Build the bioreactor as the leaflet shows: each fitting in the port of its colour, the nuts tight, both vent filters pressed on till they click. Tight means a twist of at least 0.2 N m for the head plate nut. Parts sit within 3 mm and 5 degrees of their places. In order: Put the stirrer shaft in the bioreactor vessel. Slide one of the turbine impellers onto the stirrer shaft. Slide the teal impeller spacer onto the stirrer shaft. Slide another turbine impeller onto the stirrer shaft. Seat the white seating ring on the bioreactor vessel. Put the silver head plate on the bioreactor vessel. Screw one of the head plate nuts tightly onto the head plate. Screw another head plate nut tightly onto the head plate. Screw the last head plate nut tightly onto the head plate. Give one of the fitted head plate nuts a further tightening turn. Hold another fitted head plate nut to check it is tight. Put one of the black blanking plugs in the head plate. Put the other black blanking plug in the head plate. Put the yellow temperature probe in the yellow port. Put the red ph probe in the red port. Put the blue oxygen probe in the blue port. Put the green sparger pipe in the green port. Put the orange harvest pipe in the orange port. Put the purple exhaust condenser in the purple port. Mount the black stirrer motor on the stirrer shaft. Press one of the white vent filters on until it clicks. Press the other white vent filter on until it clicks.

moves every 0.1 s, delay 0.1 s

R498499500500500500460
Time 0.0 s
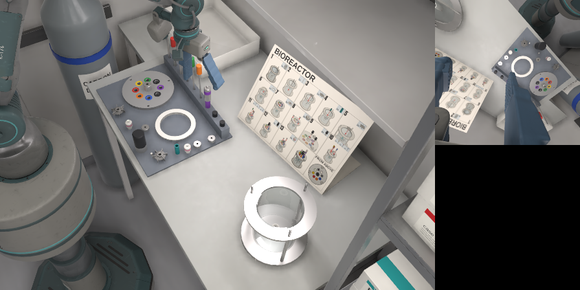C553 R480721476500600500418500557090e403609442

R497500505500500500460
R495502513500499500460
R491505527500496500500
R487509540500492500460
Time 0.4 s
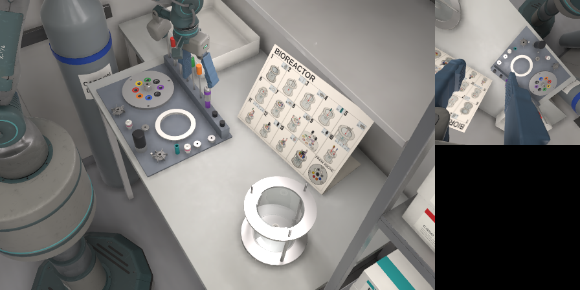C553 R479722479500600500417500556061e404610443

R484513551500488499466
R482515557500486499500
R481515560501484500500
R481515561501483500500
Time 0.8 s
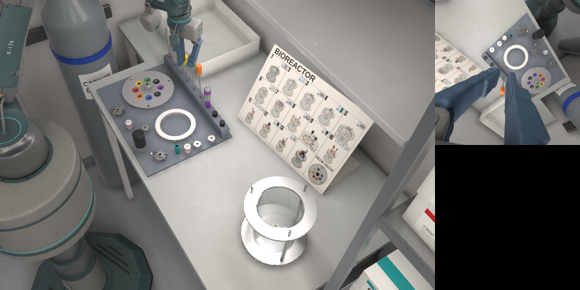C553 R473727500500600499409501541017e405613452

R481515561501483500500
R481515561501483500500
R481515561501483500500
R481516561501483500500
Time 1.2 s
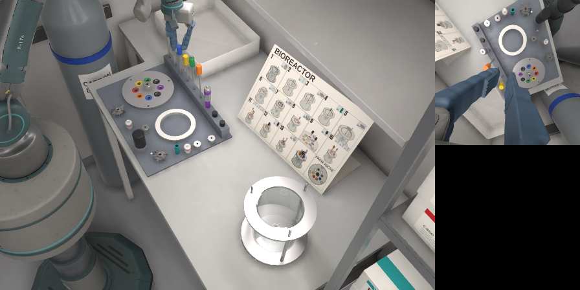C553 R466734525500600499402500519017e407619466

R481516561501483500500
R481516560501483500500
R482516560501483500500
R482516560501484500500
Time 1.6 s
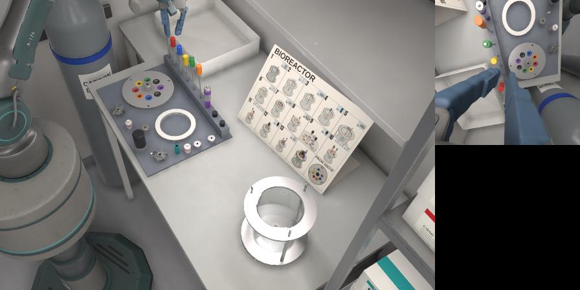C553 R459741550500600499400500495017e408629481

R483516558501485500500
R484514552501487500500
R487511541501491500500
R491507528
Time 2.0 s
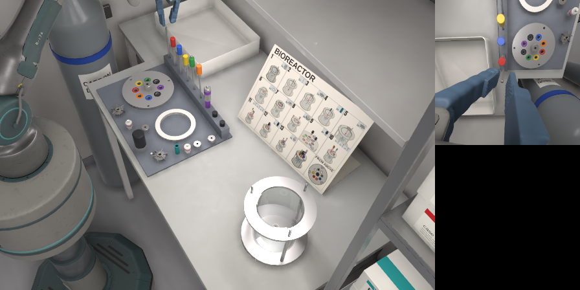C553 R453747573500600499403500476017e407643496

R496503515
hold
R500499499
R500499498501499500500
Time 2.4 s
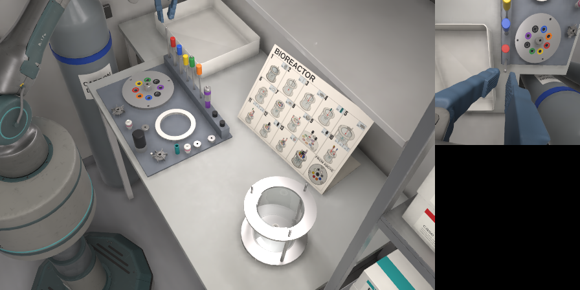C553 R451749578500600500403500474017e406650501

hold
hold
R499498499
hold
R499497498
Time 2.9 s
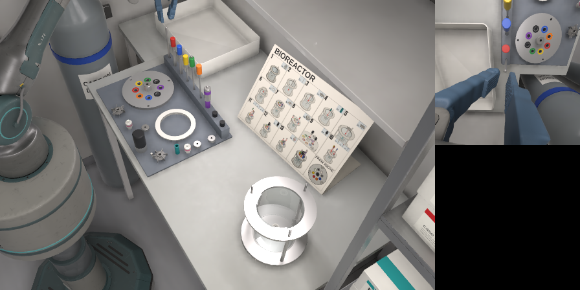C553 R451749578500600500404500473017e407649501

R499497498
R499497498
hold
hold
R500508498
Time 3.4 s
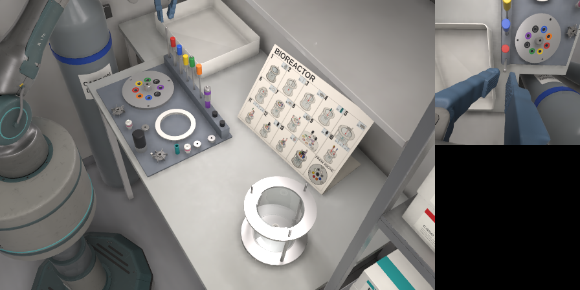C553 R451748578500600500404500473017e406649501

R500518498
R501529498
R501531499
R500526498
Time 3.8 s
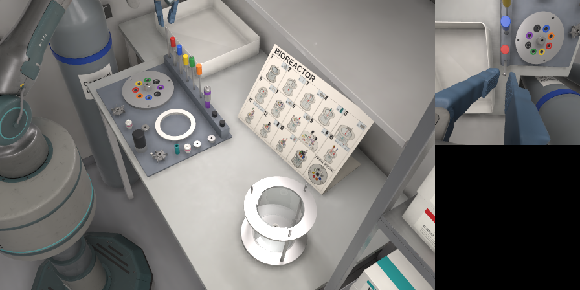C553 R451755578500600500404500473017e407652502

R499516498
R499507498
hold
hold
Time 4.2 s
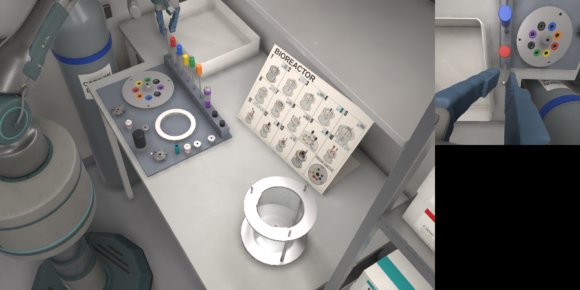C553 R451763578500600500404500473017e408655504

hold
R500499499500501500483
hold
R500499499500500500500
R499498499
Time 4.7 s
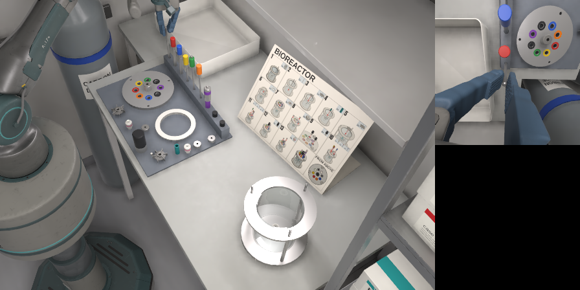C553 R451764578500600500403500474007e408656504

hold
hold
R499489499
R499480498
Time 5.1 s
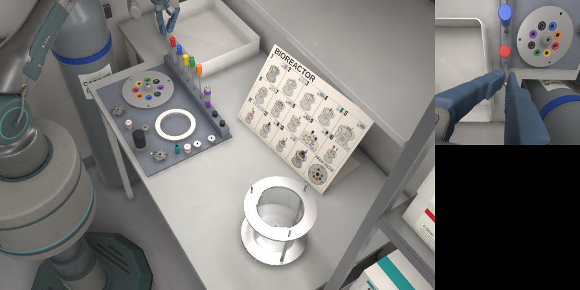C553 R451764578500600500404500474007e408656504

R499471498
R500470498
R500470495
R500473489
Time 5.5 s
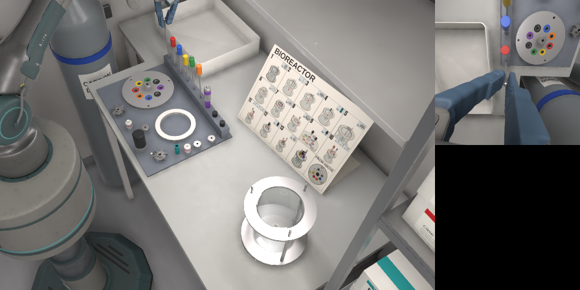C553 R451753578500600500404500473007e407651502

R499476472
R498478455
R498480440
R498482433
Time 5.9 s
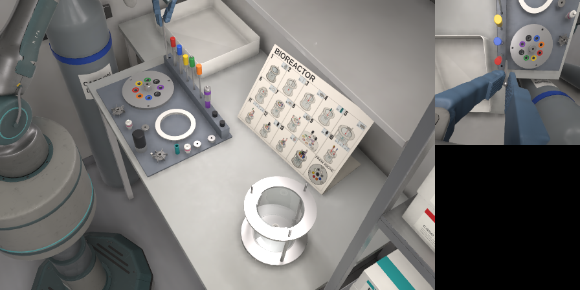C553 R451744565500600501404501474007e405639494

R498486430499501501500
R498487430
R499488430
R501488430499501500500
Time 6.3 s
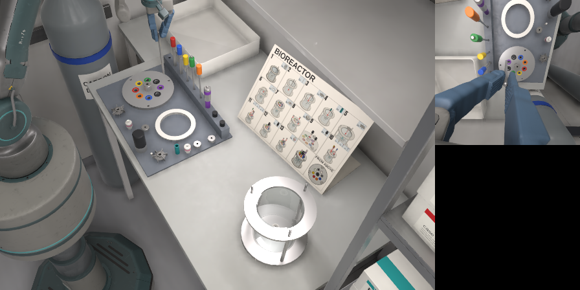C553 R450739538500600501403500474007e402622476

R504489430
R507489431
R513490432
R519490433498501500500
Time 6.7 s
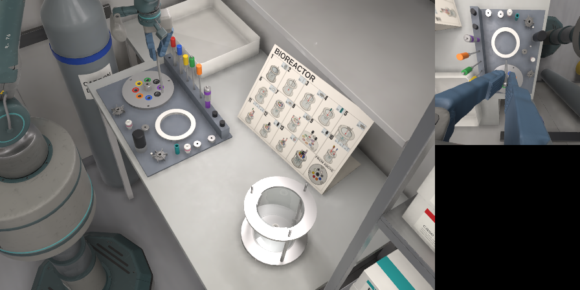C553 R452735510500600501403500475007e398612459

R527490436
R535491440
R543492446
R550492451499501500500
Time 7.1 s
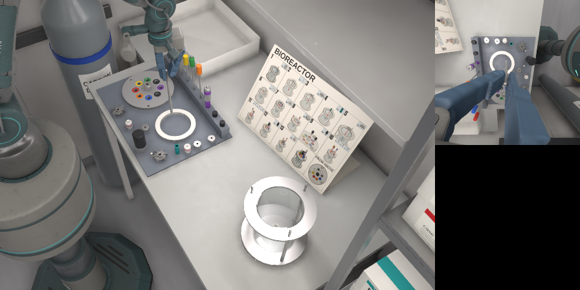C553 R463731485500600501403500476007e398608447

R552492453
R551491452
R549489450
R548487449
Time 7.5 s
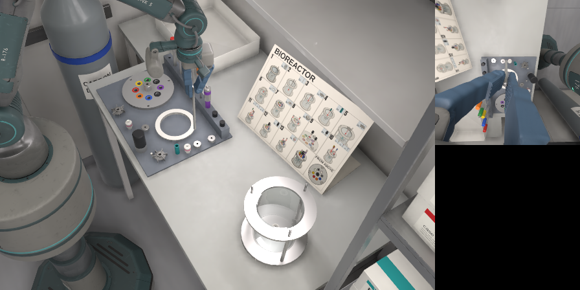C553 R483728466499600501403499477007e407611441

R547486449499501499500
R546485448
R544485447499501499500
R543484446
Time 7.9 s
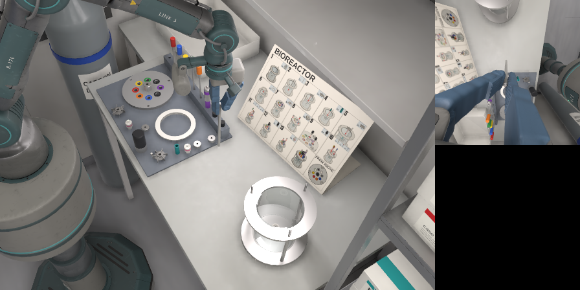C553 R502723445499600500403499477007e417615434

R543484446
R542484446500501499500
R541486446
R541488445499501499500
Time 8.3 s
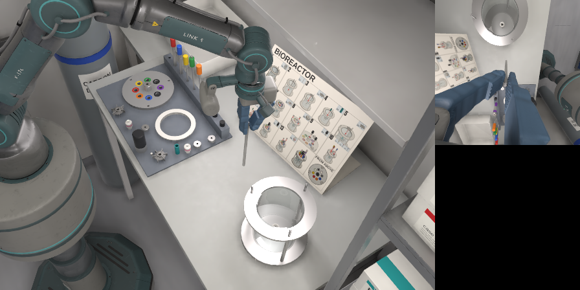C553 R519717423499600501402499478007e427622425

R541493445
R539499447
R532510456
R523521468
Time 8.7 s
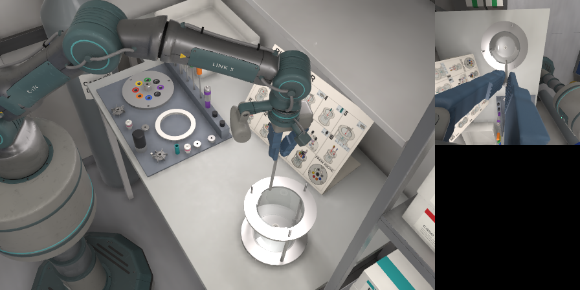C553 R535716401499600500402499479007e441635416

R512537484
R503549494
R498556500
R498554501
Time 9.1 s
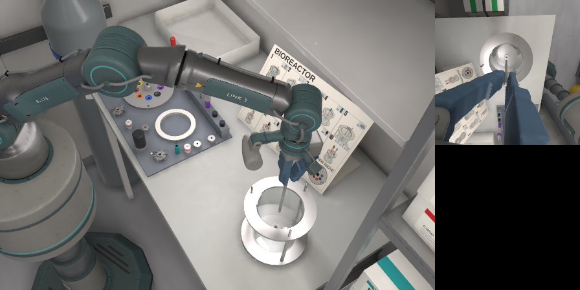C553 R540732395499600500402499479007e448646411

R498542501
R498527500
R498511500
hold
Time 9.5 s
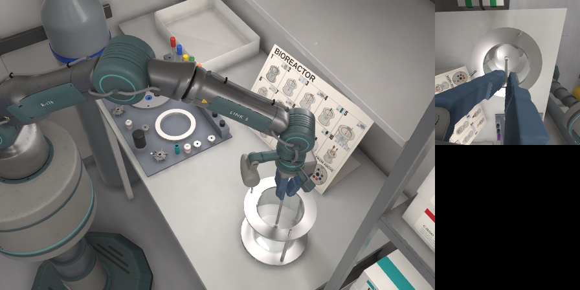C553 R540748395500600500402500479007e451651411

hold
hold
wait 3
R497499500
hold
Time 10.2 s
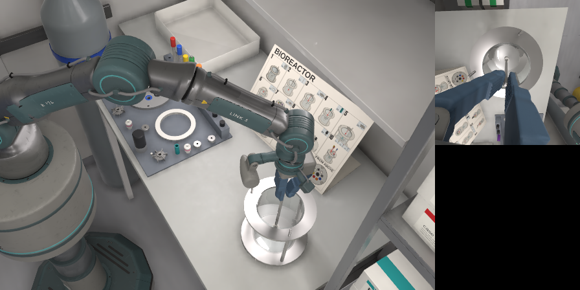C553 R540748395500600500402500479007e451652411

hold
hold
R498504499
R498510498
R498514498
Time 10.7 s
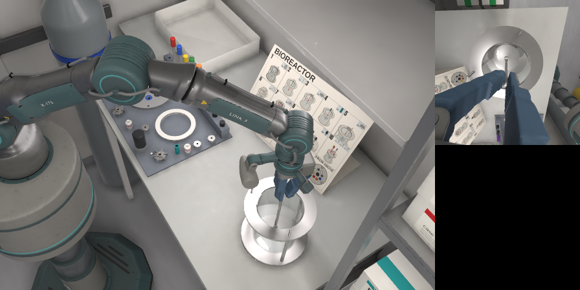C553 R540750395500600500402500479007e451652411

R499512499
R498514500
R498517500
R498516500
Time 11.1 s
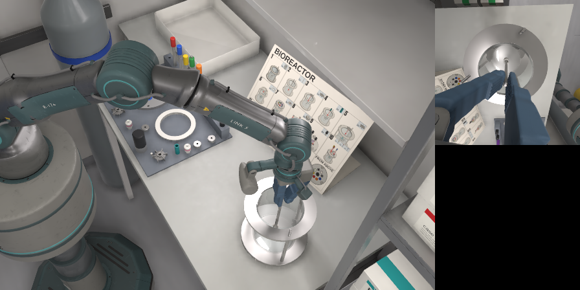C553 R540756395500600500402500479007e453654410

R498511500
R498504500
hold
hold
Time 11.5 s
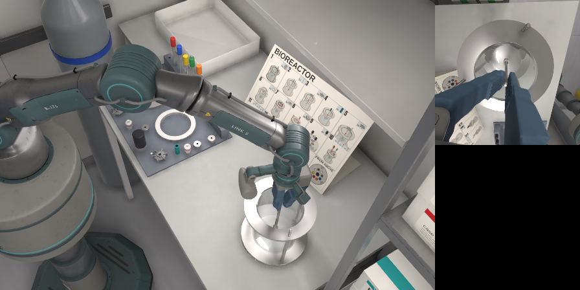C553 R540761395500600499402500479007e454657410

hold
R498499500501500500540
R498499500501500500540
R498499500500500500540
R498498500500500500540
hold
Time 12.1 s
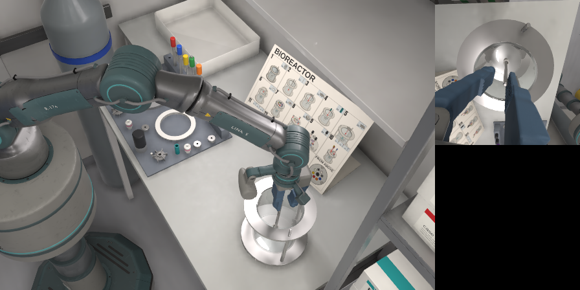C553 R540761395500600500402500479039e454657410

hold
R498493500
R498484500
R496469502500502500500
